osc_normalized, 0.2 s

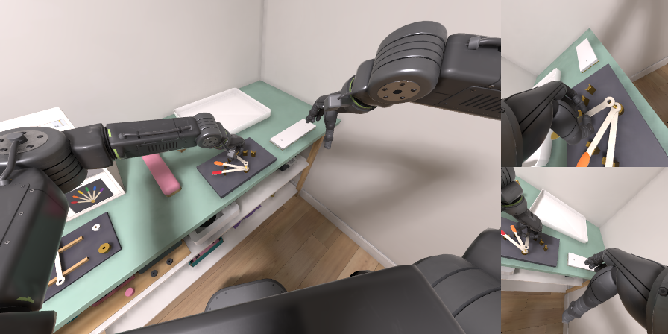R 421 -239 1074, 0 0 -100, 100 0 0, 81, tips 13 -10 103, 18 89 104, 3 90 105, -11 90 102, -24 88 86. L 550 -43 885, 0 0 -100, -69 72 0, 1, tips 14 -29 91, 16 -47 92, 5 -38 53, -8 -36 47, -18 -35 42. Base. Camera 129 -15 1334, 62 -12 -77, -18 -98 0

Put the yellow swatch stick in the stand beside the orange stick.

[0.000, 0.000, 0.000, 0.000, 0.000, 0.000, -1.00, 0.000, 0.000, 0.000, 0.000, 0.000, 0.000, 0.000, 0.000, 0.000, 0.000, 0.000, 0.000, 0.000, 0.000, 0.000, 0.001, 0.001, -0.020, 0.001, 0.002, 0.056, 1.00, 0.000, 0.000, 0.000, 0.000, 0.000, 0.000, 0.000, 0.000, 0.000, 0.000, 0.000, 0.000, 0.000, 0.000, 0.000, 0.000, 0.000, 0.000]
